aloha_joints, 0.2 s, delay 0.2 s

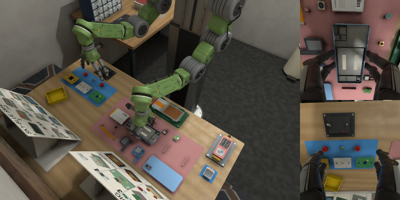R joints 14 -29 75 69 116 153 11, 425 -285 106, 0 0 -100, 0 100 0, 126, tips 18 -74 147, 18 74 147, -18 74 147, -18 -74 147. L joints -10 -1 41 66 50 -135 61, 511 119 27, 0 0 -100, -100 0 0, 73, tips 18 45 146, 18 -44 147, -18 -44 147, -18 45 147. Torso joints 698. Base. Camera 894 444 889, -50 -37 -79, -61 79 1
[-0.181, -0.012, 0.714, 1.151, 0.877, -2.356, 1.056, 0.58, 0.018, 0.045, 0.146, 0.018, -0.044, 0.147, -0.018, -0.044, 0.147, -0.018, 0.045, 0.147, 0.248, -0.514, 1.305, 1.212, 2.016, 2.673, 0.198, 1.00, 0.018, -0.074, 0.147, 0.018, 0.074, 0.147, -0.018, 0.074, 0.147, -0.018, -0.074, 0.147, 0.698, 0.000, 0.000, 0.000]

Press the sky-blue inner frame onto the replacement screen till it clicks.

[-0.182, -0.031, 0.751, 1.153, 0.905, -2.395, 1.085, 0.46, 0.018, 0.043, 0.146, 0.018, -0.039, 0.147, -0.018, -0.040, 0.147, -0.018, 0.041, 0.147, 0.248, -0.515, 1.305, 1.213, 2.016, 2.673, 0.198, 1.00, 0.018, -0.074, 0.147, 0.018, 0.074, 0.147, -0.018, 0.074, 0.147, -0.018, -0.074, 0.147, 0.698, 0.000, 0.000, 0.000]
